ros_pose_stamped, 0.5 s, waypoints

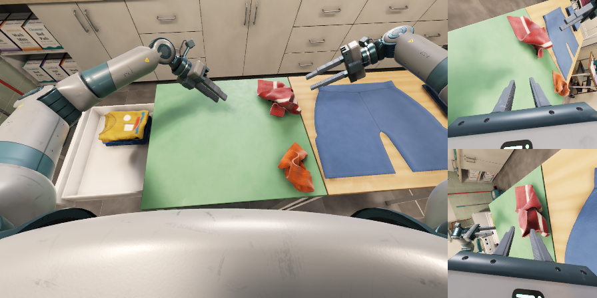R 682 -359 958, 3 77 -64, -31 -60 -74, 42. L 621 15 933, -5 -68 -73, -40 -66 64, 40. Base. Head 0 63. Camera 120 -1 1467, 45 0 -89, 0 -100 0
right_pose: {position: {x: 0.6823, y: -0.3589, z: 0.9584}, orientation: {x: -0.893, y: 0.148, z: 0.055, w: 0.421}}
right_gripper: {position: 0.0420}
left_pose: {position: {x: 0.6206, y: 0.0153, z: 0.9334}, orientation: {x: 0.909, y: -0.198, z: 0.052, w: 0.364}}
left_gripper: {position: 0.0399}
base: {forward: 0.0000, left: 0.0000, turn_left: 0.000}
head: {pan: -0.001, tilt: 1.101}

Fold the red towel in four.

right_pose: {position: {x: 0.7086, y: -0.3405, z: 0.9057}, orientation: {x: -0.878, y: 0.167, z: 0.062, w: 0.444}}
left_pose: {position: {x: 0.6276, y: -0.1819, z: 0.8635}, orientation: {x: 0.842, y: -0.266, z: 0.077, w: 0.463}}
